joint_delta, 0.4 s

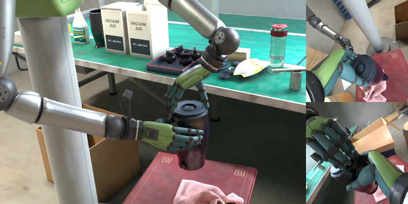R joints -8 21 -40 79 70 29 31, 448 -100 691, 62 74 -27, 77 -64 1, 96, tips 16 -12 123, 19 109 122, 3 109 124, -13 105 123, -28 100 104. L joints 62 -14 -95 29 106 -90 -129, 458 -91 759, -1 -1 -100, 98 18 -1, 91, tips 17 8 124, 20 -99 125, 3 -98 125, -12 -94 122, -28 -94 107. Camera 567 -1081 1244, -19 89 -42, 98 18 -7

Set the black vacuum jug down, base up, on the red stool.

R507511490502494494515495t496525502i501473506m501489501r502489502 L501508501516499502509505t500502500i500498500m500497500r500497500l500498499
